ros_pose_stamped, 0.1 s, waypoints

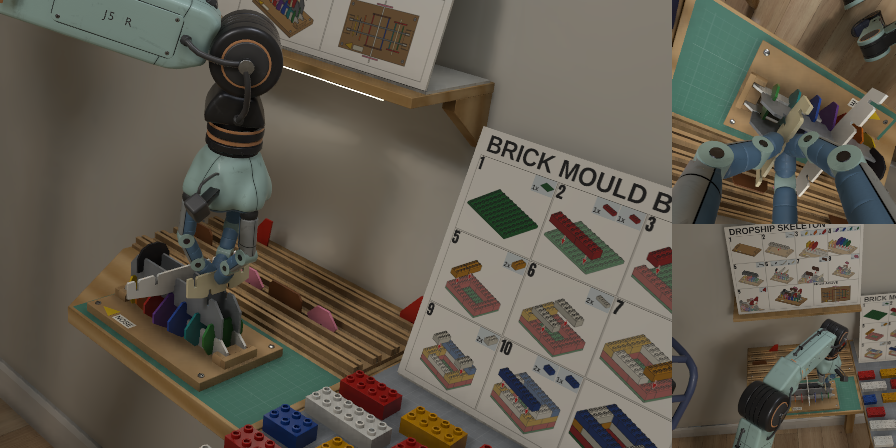R 523 -58 871, -5 8 -100, -47 87 10, 0, tips 0 -8 146, 5 4 146, -5 4 146. Base. Camera 338 -958 1322, 31 87 -39, 95 -29 10
pose: {position: {x: 0.5228, y: -0.0584, z: 0.8712}, orientation: {x: 0.246, y: -0.968, z: -0.047, w: 0.014}}
gripper: {position: 0.0000}
thumb: {thumb_x: 0.0000, thumb_y: -0.0084, thumb_z: 0.1455}
index: {index_x: 0.0048, index_y: 0.0039, index_z: 0.1457}
middle: {middle_x: -0.0047, middle_y: 0.0039, middle_z: 0.1457}
base: {forward: 0.0000, left: 0.0000, turn_left: 0.000}

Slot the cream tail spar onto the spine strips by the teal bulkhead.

pose: {position: {x: 0.5233, y: -0.0587, z: 0.8685}, orientation: {x: 0.246, y: -0.968, z: -0.053, w: 0.017}}
gripper: {position: 0.0449}
thumb: {thumb_x: 0.0000, thumb_y: 0.0226, thumb_z: 0.1216}
index: {index_x: -0.0301, index_y: -0.0173, index_z: 0.1068}
middle: {middle_x: 0.0301, middle_y: -0.0172, middle_z: 0.1068}
base: {forward: -0.0004, left: 0.0003, turn_left: 0.000}
